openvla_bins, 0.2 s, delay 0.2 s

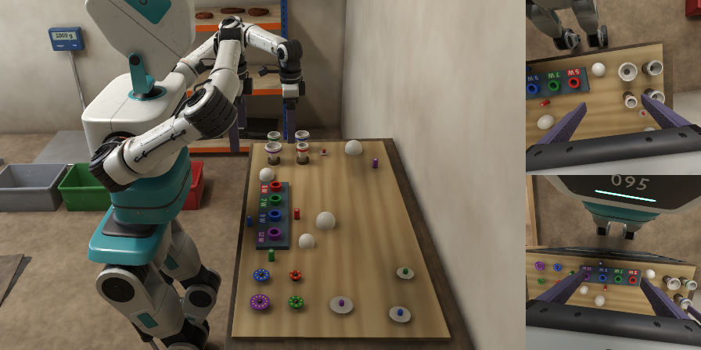R -66 -110 1350, 4 85 53, 10 -53 84, 128. L 91 -148 1603, 4 84 54, 4 -54 84, 128. Base. Camera 900, -4 -85 -53

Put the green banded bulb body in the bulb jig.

136 147 117 128 126 127 116 123 120 137 128 128 128 154 128 128 128
